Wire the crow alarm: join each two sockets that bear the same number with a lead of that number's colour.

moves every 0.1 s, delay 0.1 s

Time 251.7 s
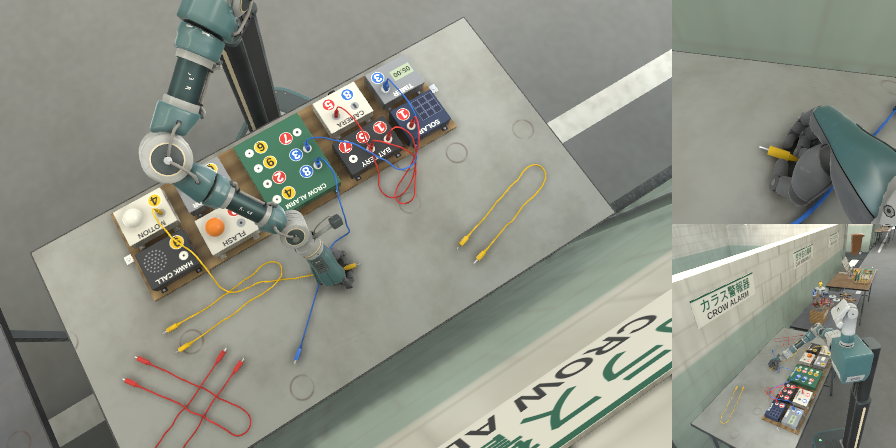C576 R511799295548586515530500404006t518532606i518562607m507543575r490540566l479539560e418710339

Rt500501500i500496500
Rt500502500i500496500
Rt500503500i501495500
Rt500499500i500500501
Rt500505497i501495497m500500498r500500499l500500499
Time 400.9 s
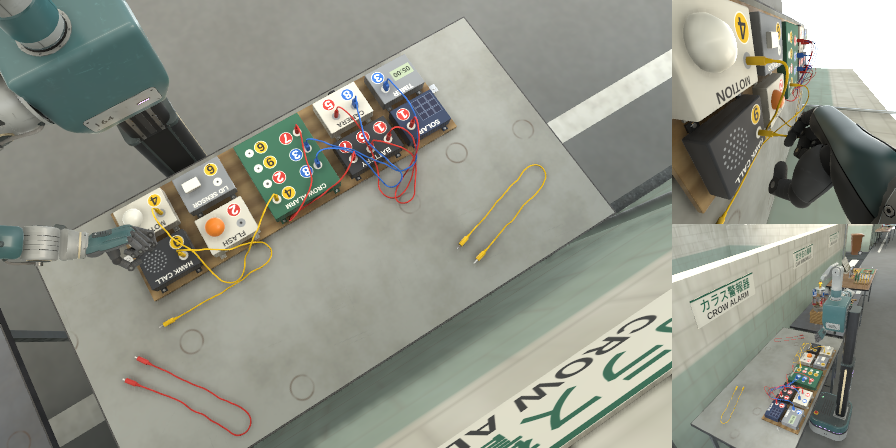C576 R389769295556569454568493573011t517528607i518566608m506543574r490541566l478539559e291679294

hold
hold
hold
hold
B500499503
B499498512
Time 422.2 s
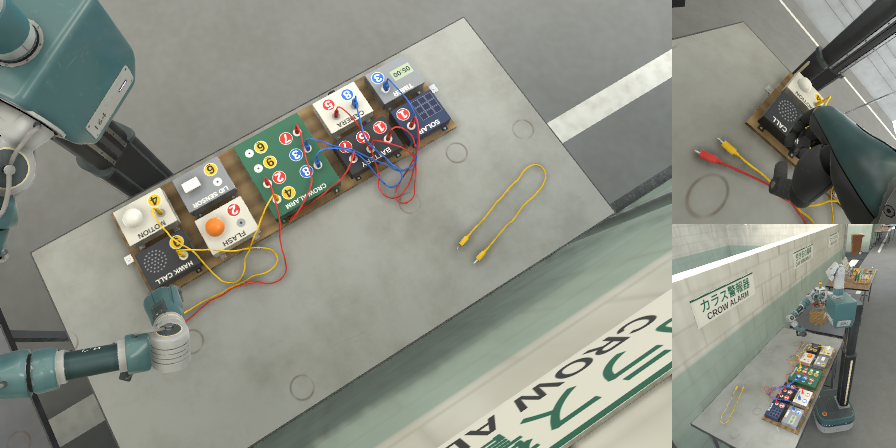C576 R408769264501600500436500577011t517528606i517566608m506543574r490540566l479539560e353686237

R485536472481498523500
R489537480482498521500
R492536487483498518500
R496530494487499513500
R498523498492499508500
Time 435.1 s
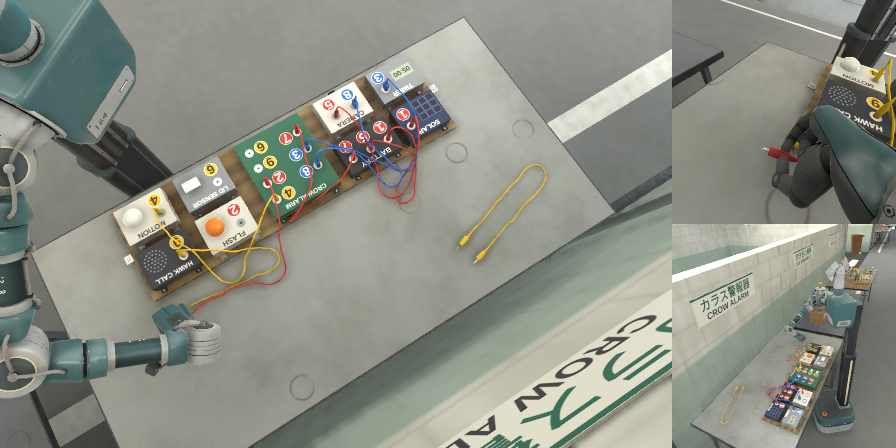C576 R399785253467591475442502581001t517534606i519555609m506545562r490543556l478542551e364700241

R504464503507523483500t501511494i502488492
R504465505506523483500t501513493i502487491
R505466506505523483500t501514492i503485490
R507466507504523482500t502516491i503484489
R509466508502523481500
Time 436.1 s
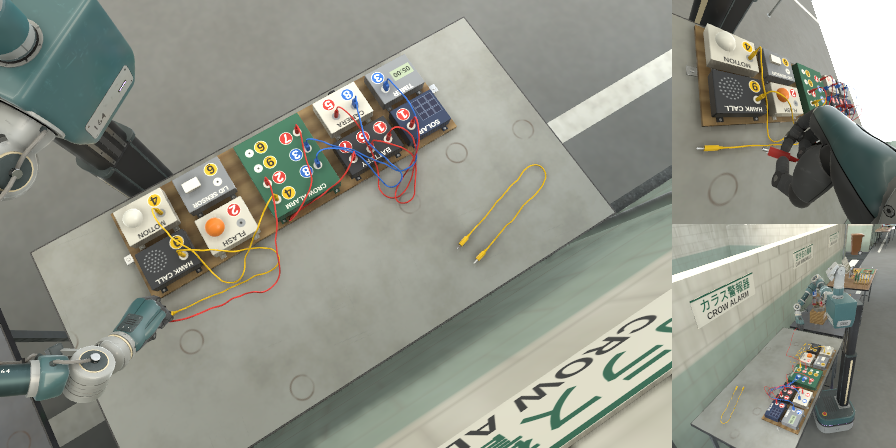C576 R409749261521598494522501598001t518535606i519555609m506545563r490543555l478542551e337647239

R523495521493523483500
R522504520492521485500
R514505513495513491500
R506502506
Rt502514492i503486490
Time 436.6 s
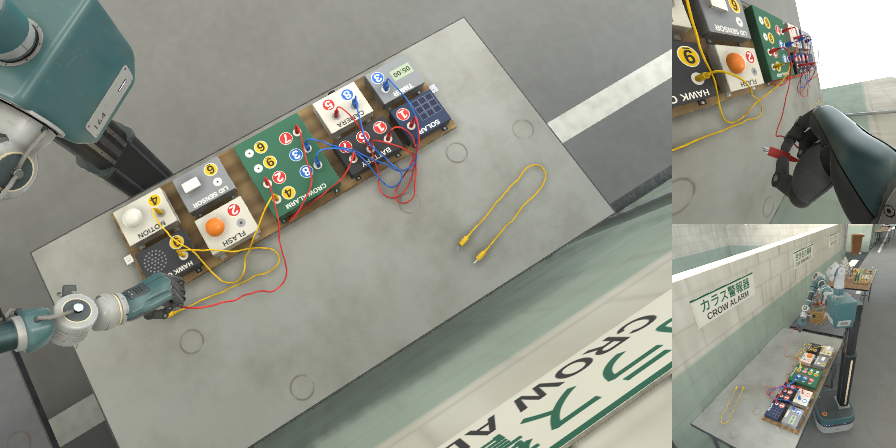C576 R419746268540588473556501583001t518535606i519555609m506545563r490543555l478542551e337643240

Rt501509495i502490493m500500499
Rt501507497i502492495
Ri501492495
R503500503
Rm500500501
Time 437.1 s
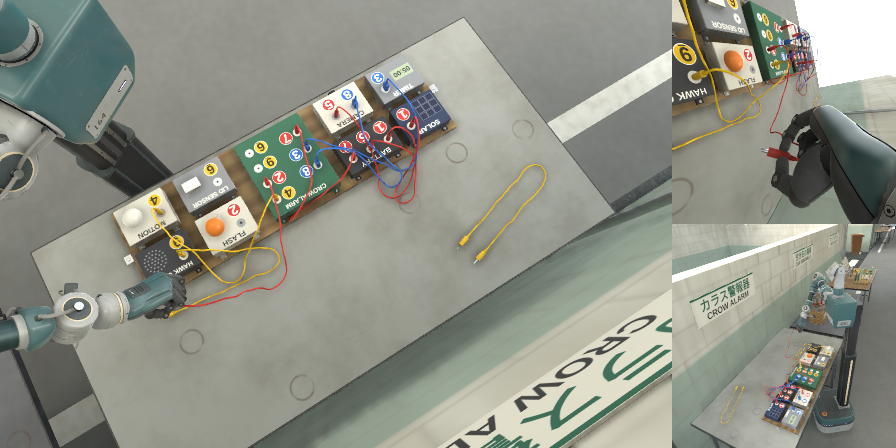C576 R420746269540587472556500583001t518534606i520555609m506545562r490543555l478542551e337643240

hold
hold
hold
hold
B500501499
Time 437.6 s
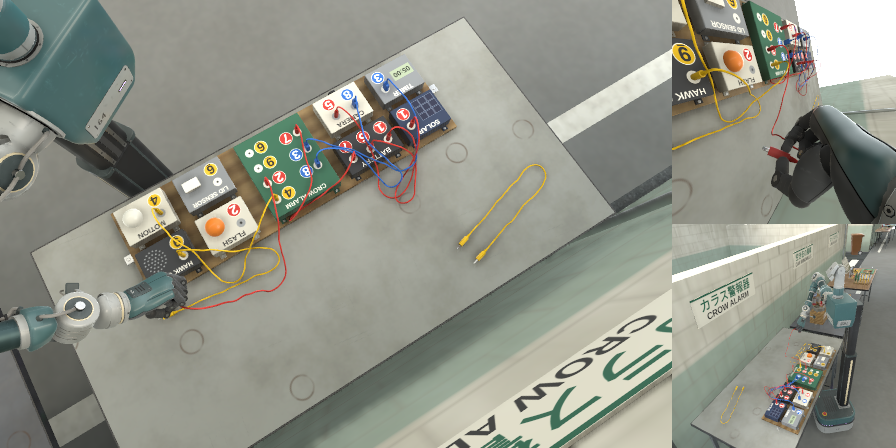C576 R420746269540587472556500583001t518534606i519555608m506545563r490543555l478542551e338643240

B501507493
B503517484
B505528475
B506538466
R504499505 B508547459
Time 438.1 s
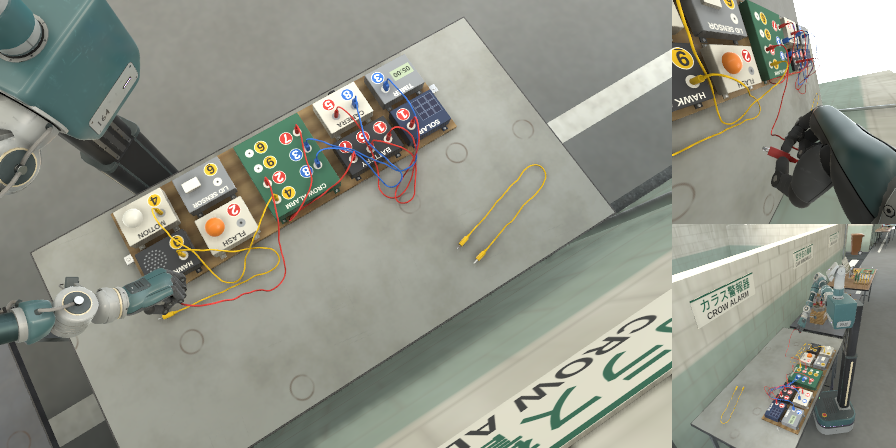C576 R419747272539587471560500580001t518534606i519555608m506545563r490543555l478542551e337643247

B510554452
B512559446
B513562442
B514565439
B514567438
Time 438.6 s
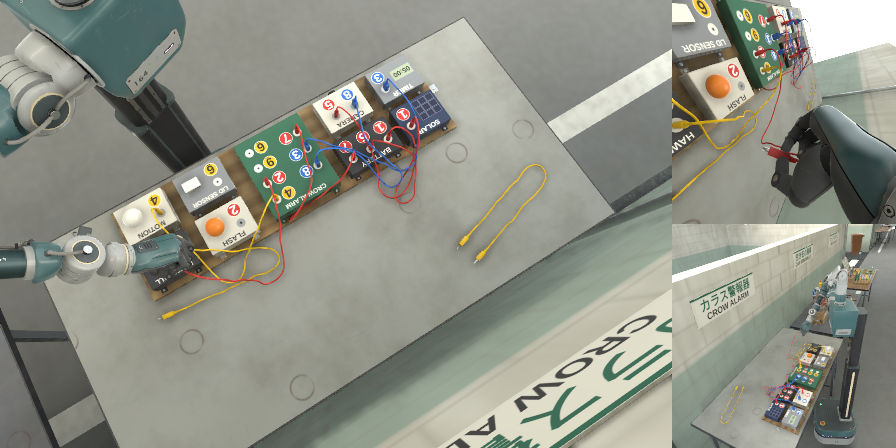C576 R421746290533587464573500568001t518534606i519555608m506545563r490543555l478542551e335643279

B514568438
B513566440
B512563443
B511558447
B510552452
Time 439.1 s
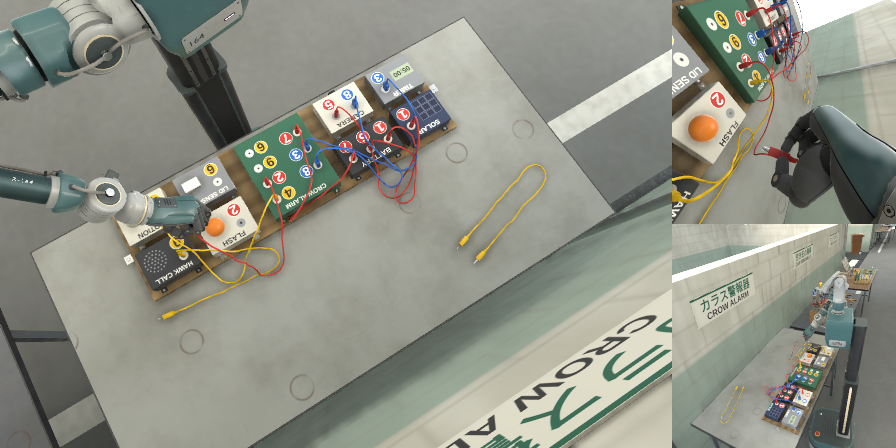C576 R427746309524587458587500550001t518534606i519555608m506545563r490543555l478542551e340643319

B509544458
B507536466
B505527475
B503517484
B501507493
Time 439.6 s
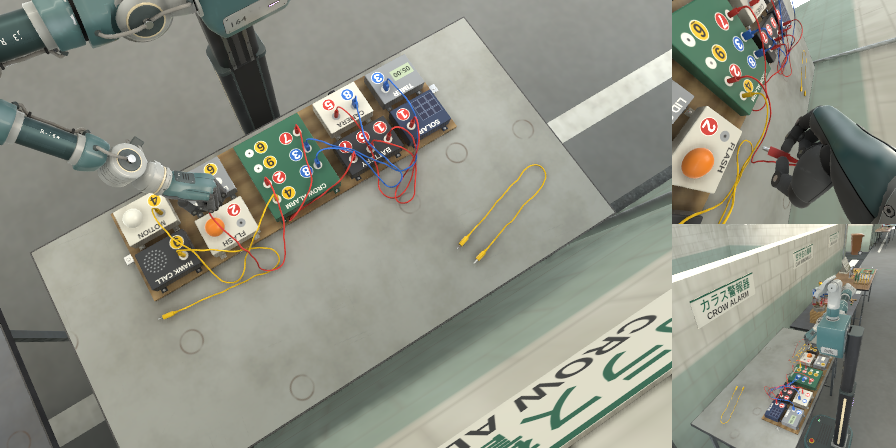C576 R434746320517587455593500536001t518534606i519555608m506545563r490543555l478542551e348643343

hold
hold
hold
hold
hold
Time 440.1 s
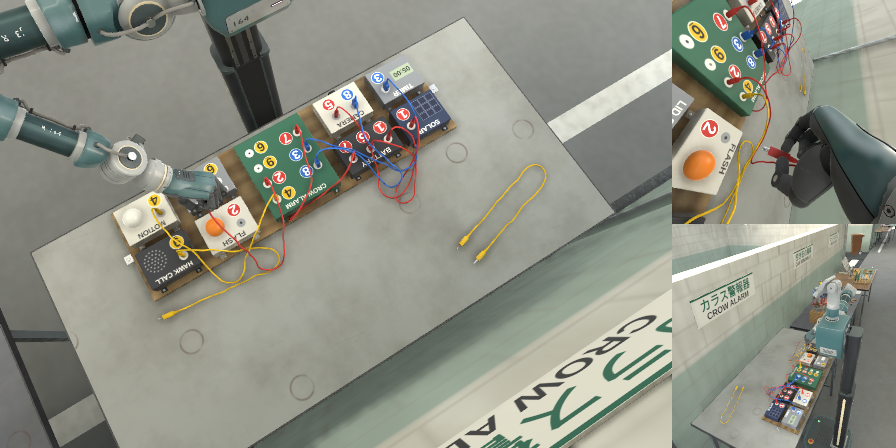C576 R433747321517587454594500535001t518534606i519555608m506545563r490543555l478542551e349643344

hold
hold
hold
hold
hold
hold
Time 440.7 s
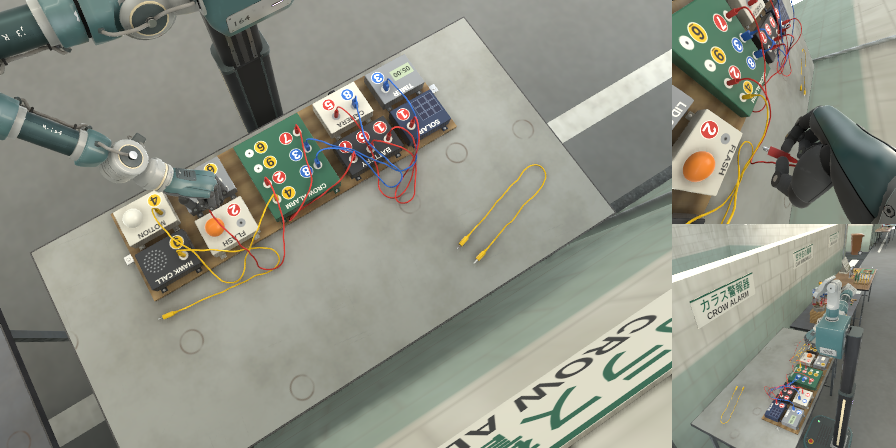C576 R433746321517587454594500535001t518534606i519555608m506545563r490543555l478542551e349643344

hold
R511511502493509498500
R519522503486518496500
R519529503483522497500t500508496i502491495
R515530502482522498500t500510495i502490493
R510532502482522499500t500511494i502488492
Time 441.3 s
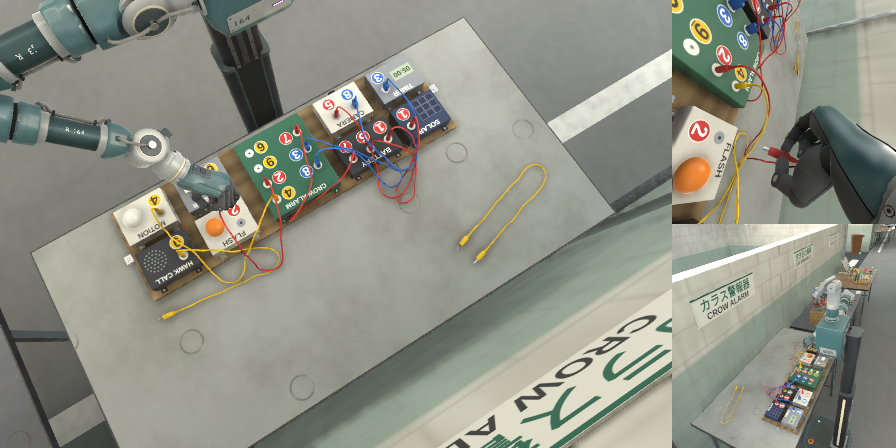C576 R439754321509579439599500515001t518534606i519555608m506545563r490543555l478542551e349660341

R508532502482522501500t501513493i503487491
R506533502482522502500t501514492i503485490
R504532502484520503500t502516490i502484488
R502527502488515503500
R501520502493509502500t502516491
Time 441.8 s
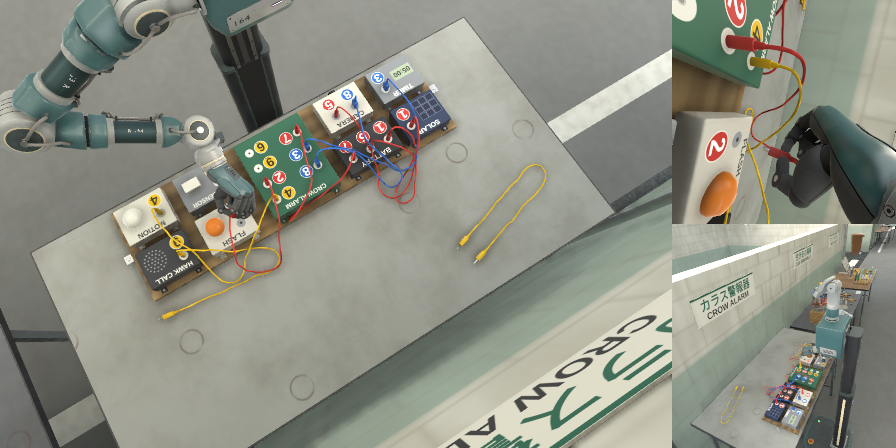C576 R441770320479556420597500475001t517535606i519555608m506545563r490543555l478542551e356702351

R501511501t501512494i503487492
R500504501499501501500t500507497i502491495m500500499
Rt500506497i502492495
hold
hold
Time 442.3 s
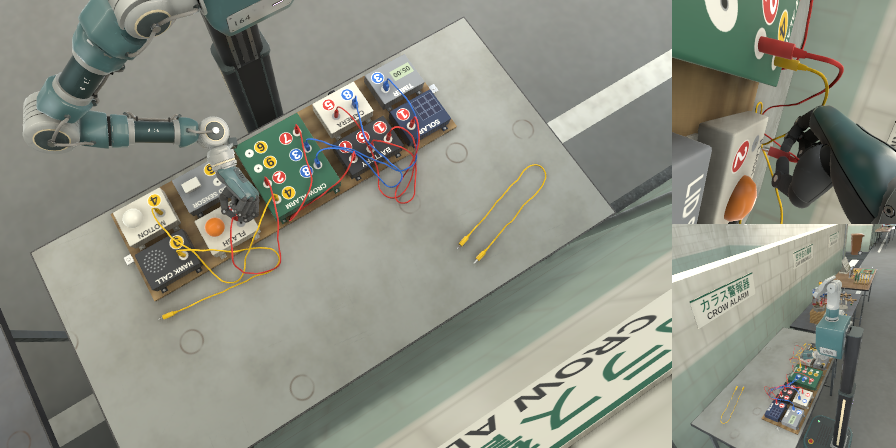C576 R440776321471550418594500467001t517534606i520555609m506545562r490543555l478542551e360710355

hold
R500500500
R499499499
hold
hold
R501500501
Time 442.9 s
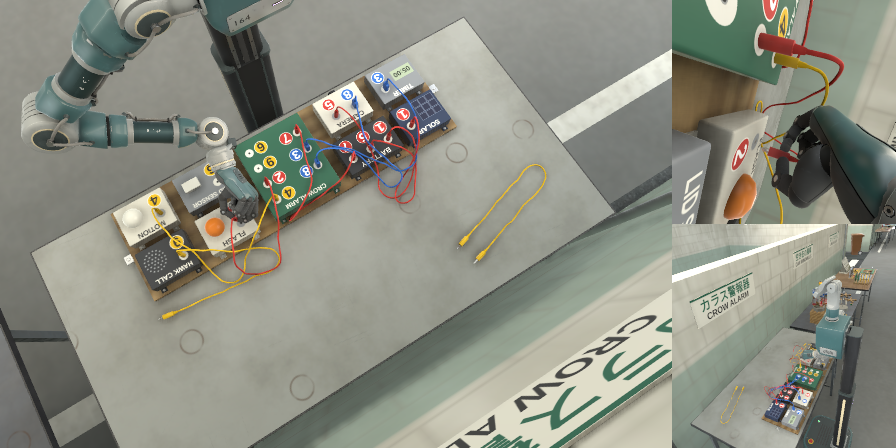C576 R440776320471550418594500467001t517534606i520555609m507545562r490543555l478542551e360709355

hold
hold
R503504500498500500500
R506508499496500500500
hold
hold
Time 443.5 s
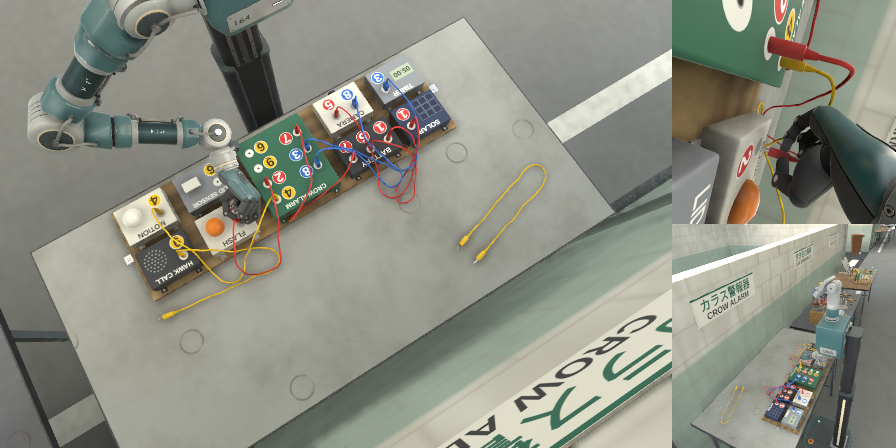C576 R441778320471547417594499467001t517534606i520555609m507545562r490543555l478542551e361712356

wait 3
R501500501
hold
hold
R500500500
R500501500
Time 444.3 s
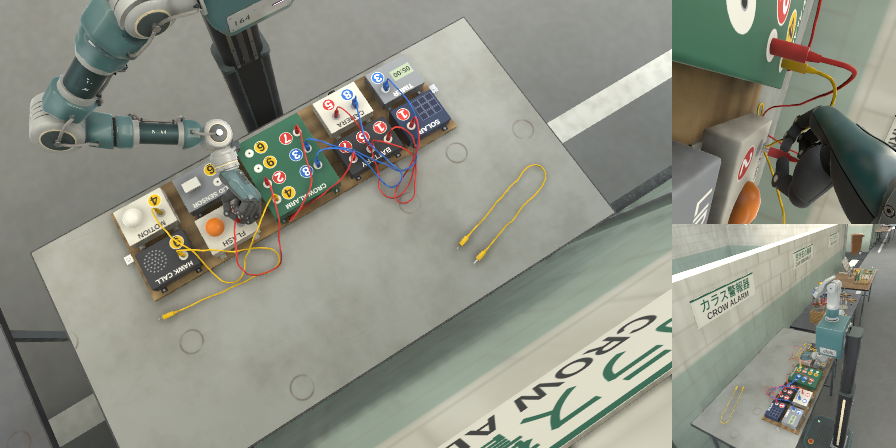C576 R441778320471547417594499467001t517534606i520555609m507545562r490543555l478542551e361712356

R500503500t501507497m500500501
R501504500
R501503501
hold
Rt502507496
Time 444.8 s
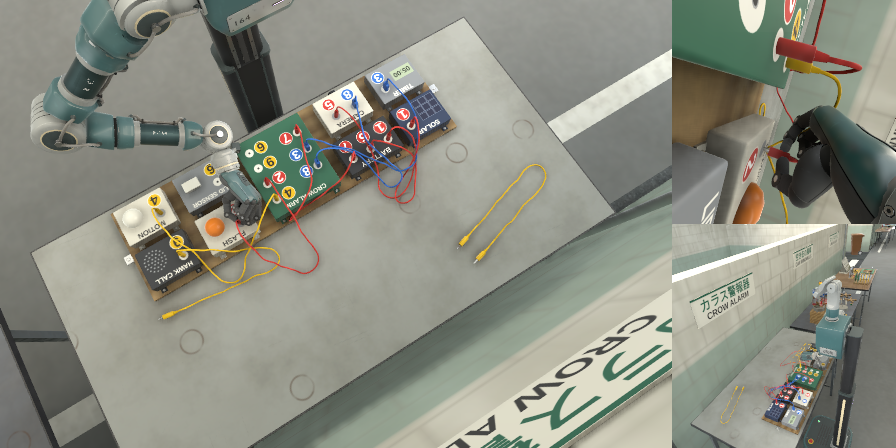C576 R441779319471547417594499467001t517534607i520555609m506545563r490543555l478542551e362713356

hold
Rt502508496i501491494
Rt501510495i501490493
Ri501489493
Rt502512493i502487491
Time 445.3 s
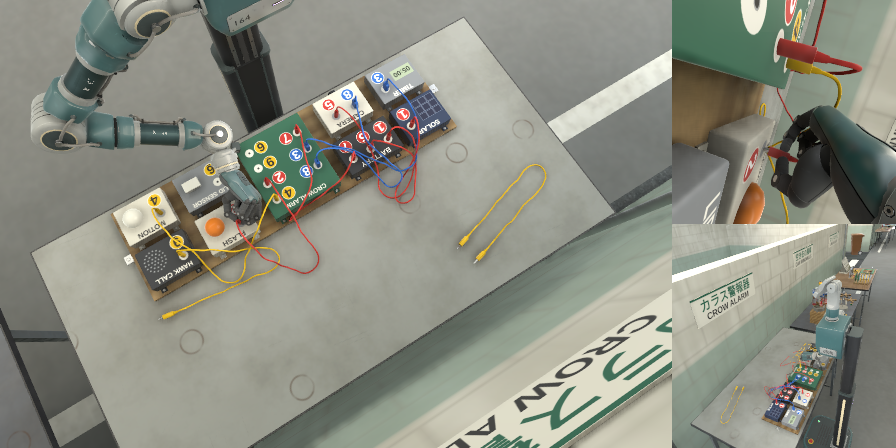C576 R441779319471547417594499467001t518534606i520555609m506545563r490543555l478542551e362713356

Rt502507496i501492494m500500499
Ri501492495
hold
Rt501507497
hold
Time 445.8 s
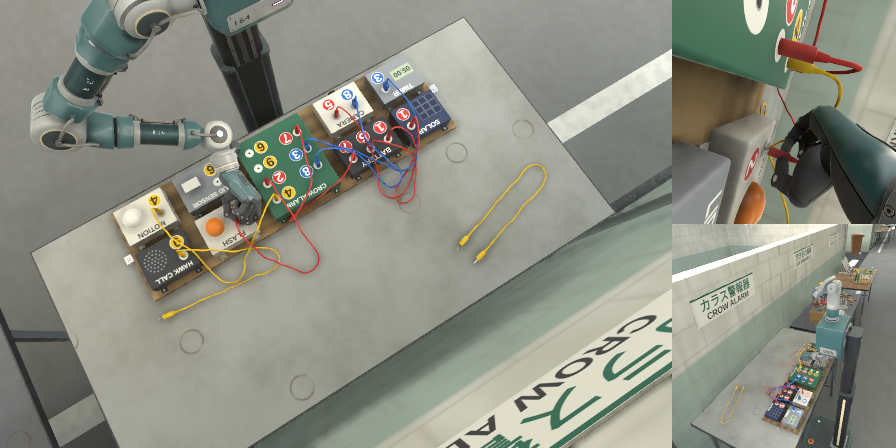C576 R441779319471547417594499467001t518534606i519555608m507545562r490543555l478542551e362713356

hold
R501500501500500501500
R501501502500500502500t501510494i502490493m500500501
R501501502500500503500t501511494i502489493
R501502503500499503500t502513493i503488492
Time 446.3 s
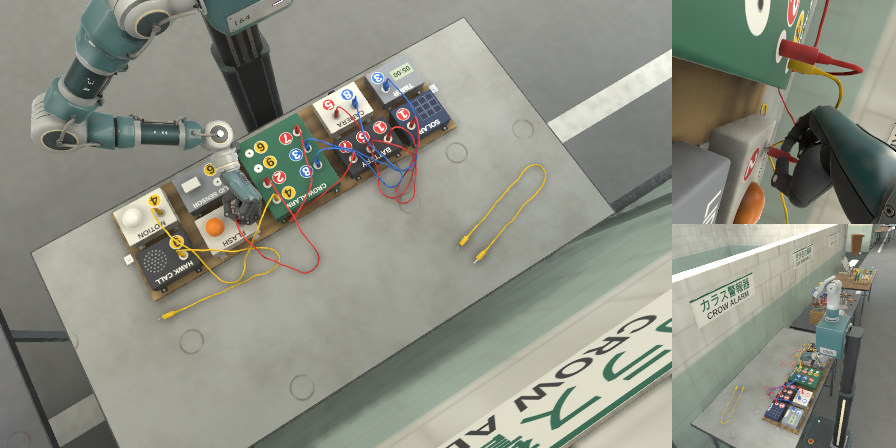C576 R441779320471547417594501467001t518534606i519555608m507545562r490543555l478542551e362713356

R500504503t502515492i503485490
R499506503500500501500t503517490i502482486
R499506502t504519488i505481485
R500507502t504521486i505479483
R500508502t505523485i506477481
